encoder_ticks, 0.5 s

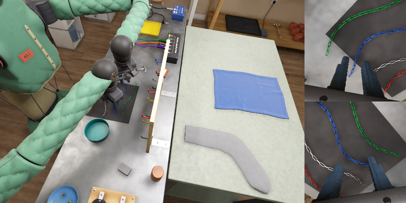R joints 92 46 -79 120 -83 100 -169, 646 -145 34, 1 0 -100, 90 -44 1, 44. L joints 95 31 -83 114 -83 97 -146, 649 -1 33, 0 1 -100, -76 -64 0, 24. Torso joints 446. Camera 894 -511 707, -10 54 -84, 96 28 7
3091,2572,1153,3416,1098,3188,124,44,3128,2397,1105,3347,1106,3155,389,24,446

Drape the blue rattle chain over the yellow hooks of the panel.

3081,2574,1149,3420,1085,3180,125,44,3118,2398,1099,3351,1095,3148,392,24,446
